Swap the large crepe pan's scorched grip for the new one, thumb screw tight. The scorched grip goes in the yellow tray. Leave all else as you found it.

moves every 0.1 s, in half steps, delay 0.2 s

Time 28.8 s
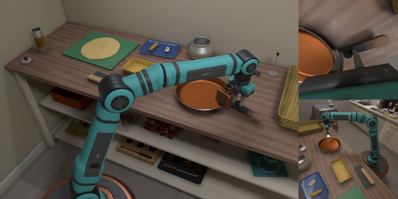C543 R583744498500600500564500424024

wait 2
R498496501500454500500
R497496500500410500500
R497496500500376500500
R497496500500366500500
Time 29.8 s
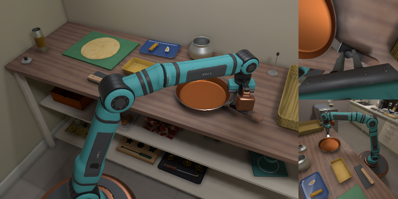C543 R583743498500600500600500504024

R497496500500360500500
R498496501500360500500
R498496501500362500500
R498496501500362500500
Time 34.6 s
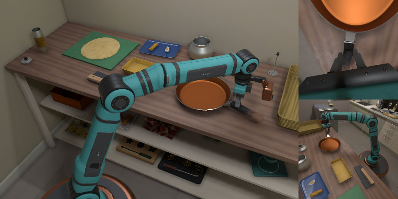C543 R583743498500600500549500587034

R497498500500638500500
R498498501500638500500
R498496501500640500500
R497496502500640500500
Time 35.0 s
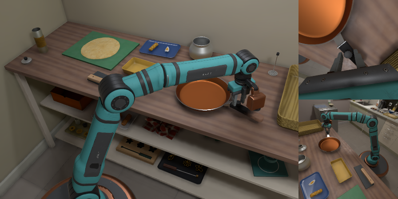C543 R583743497500600500597500524034

R496496501500640500500
R497498500500632500500
R497498500500594500500
hold
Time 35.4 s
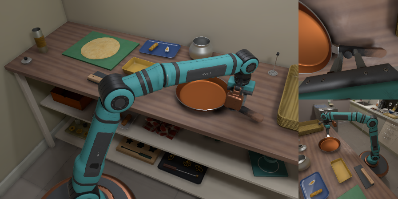C543 R583743498500600500584500446034

hold
R497496500500504500466
hold
hold
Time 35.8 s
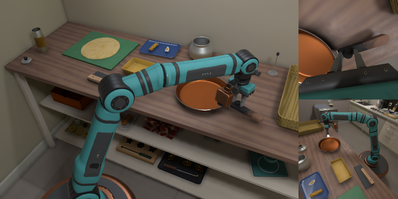C543 R583743498500600500563500422034

hold
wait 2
R497496500500458500500
R497496500500418500500
R497496500498386501500
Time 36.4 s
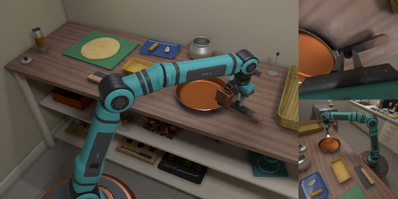C543 R583743498500600500564500423024

R497496500498378501500
R497496500498374501500
R497496500500374500500
R497496500498374501500
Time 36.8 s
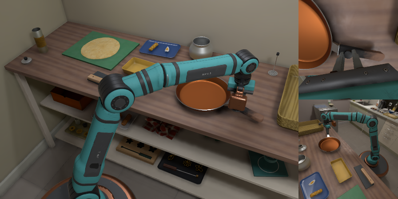C543 R583743498500600500597500475024

R497496500498374501500
R497496500498372501500
R497496500500372500500
R497496500498372501500
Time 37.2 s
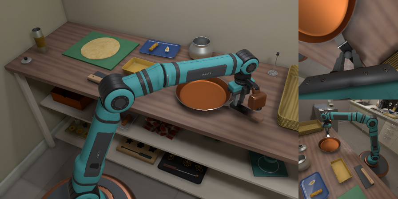C543 R583743498500600500588500547024

R497496500498374501500
R497496500500374500500
R497496500500374500500
R497496500500374500500
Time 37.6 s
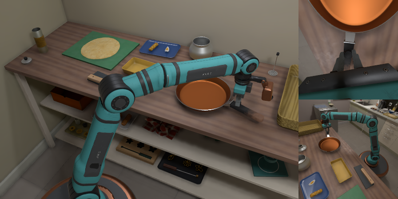C543 R583743498500600500533500595024

R497496500500380500500
R497492500500414500500
R497490500
R497490500
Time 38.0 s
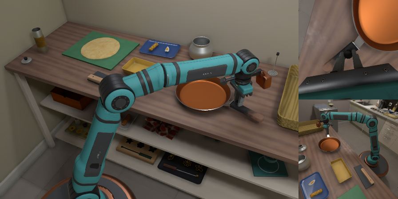C543 R583743498500600500462500593024

R497492500500496500500
R500494497
R504496495
R507498490
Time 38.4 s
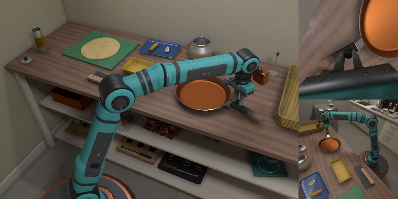C543 R583742497500600500451500587024

R507498490
R504496492
hold
hold
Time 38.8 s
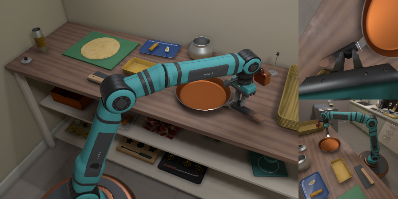C543 R585742496499600500451500587024

hold
R497500500
hold
R497500500
R497498500502500499520
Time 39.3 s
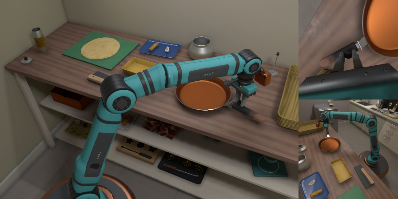C543 R585742496499600500451500587024

R498498501
hold
hold
R497498500499502498500
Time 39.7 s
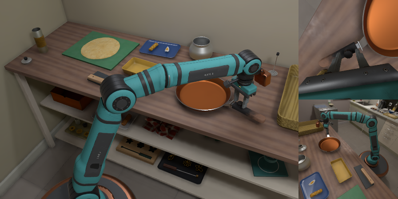C543 R585742496500600500451500587044

R497498500500514497500
R497496502503530490500
R500496503504554485500
R500496503505574479500
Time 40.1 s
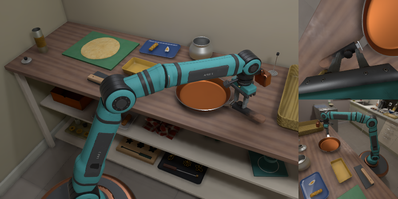C543 R585743496501600500455500589044

R501496502504590475500
R501498502501598472500
R500496500497602470500
R500496497492604469500
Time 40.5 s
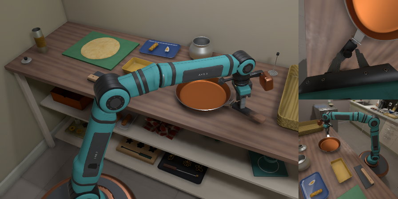C543 R585743496513599500497501600044

R499498496487600470500
R498502491483590470500
R503512488479562468500
R508522487473534467500
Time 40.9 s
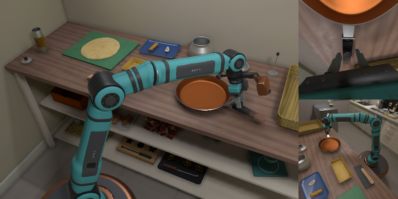C543 R586743495525595484553501585044

R510524487474512472500
R508520491478502477500
R505516494486500485500
R500512497491500492500
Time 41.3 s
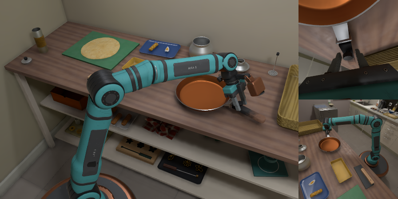C543 R587747493536586465570500571044

hold
R497502500499500498460
R497498500500500500460
R497496500500500500460
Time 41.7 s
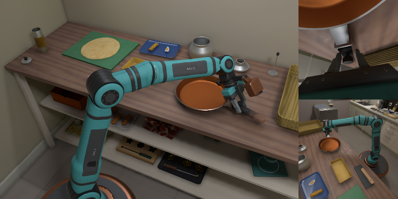C543 R588749493540583460570500572044

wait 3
R499496498499500498500
R500496497496500495500
R502496493
R506496491
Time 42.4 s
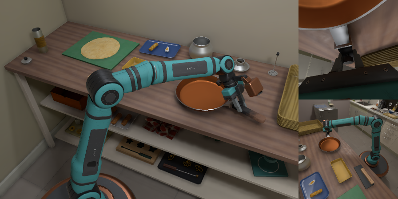C543 R588749493540582460570500572029

R510496487
R514496485
R517496483
R519496479
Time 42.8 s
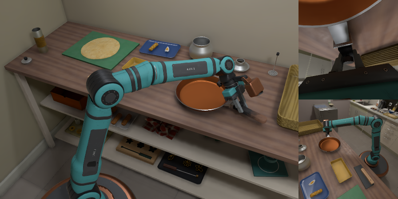C543 R589749491542581459570500572029

R524496475
R526496471
R529496469
R529496469
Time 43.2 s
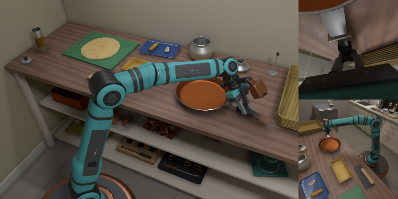C543 R593749488542581459570500572029

R529498471
R525498474
R519496479
R512494486
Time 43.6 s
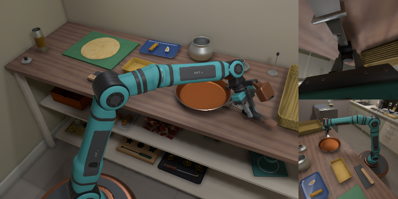C543 R598749483542581459570500572029

R506494491
R502496496
hold
hold
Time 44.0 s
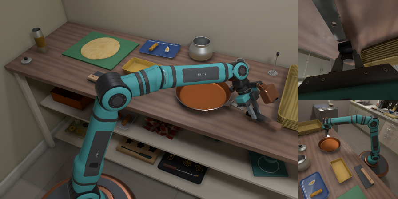C543 R601749480542581459570500571029

hold
R497478500
R492458503
R473442520500498500500
R448440541
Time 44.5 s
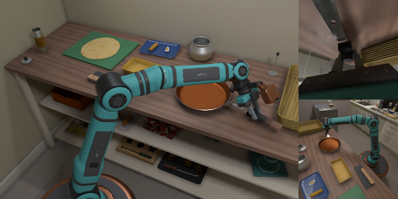C543 R602748480542581459570500572029

R422450566500496500500
R402466580500496500500
R391482588500496500500
R388490591500496500500
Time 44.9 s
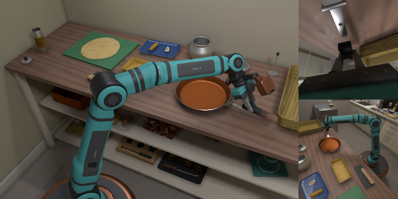C543 R595740485542581460569500572029

R386494592500496500500
R387496593500494500500
R387498593501494502500
R386498592501494502500
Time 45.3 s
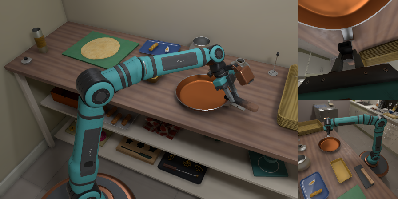C543 R577738500544581461567500574029

R388498591
R388498591500496500500
R389498592500496500500
R387498593501494502500
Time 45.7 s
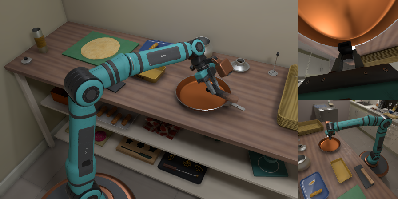C543 R558738516545581462565500576029

R387498593501494502500
R388498591501494502500
R388498591
R389498592501496502500
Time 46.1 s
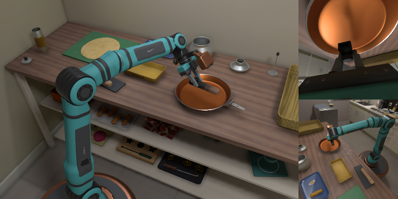C543 R539738531546581463563500578029

R389498592501496502500
R389498592500494500500
R388498591500494500500
R389498592
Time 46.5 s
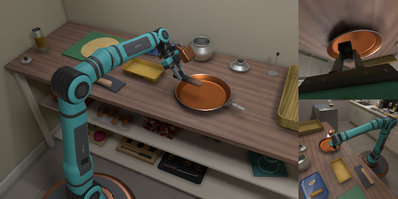C543 R521738547547581465561500580029

R389498592501496502500
R389500592501494502500
R389500592
R388502591500494503500
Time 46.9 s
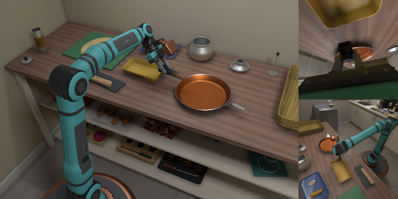C543 R502737562548581466558500581029

R389506592
R392510590501494502500
R399518585
R407524576500496500500
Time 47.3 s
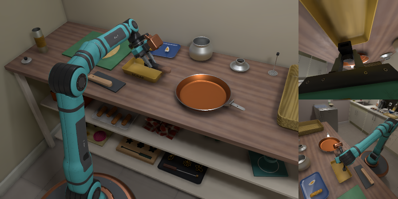C543 R483738577549581467556500583029

R428528558
R451528539500498500500
R474518519501498502500
R489508506
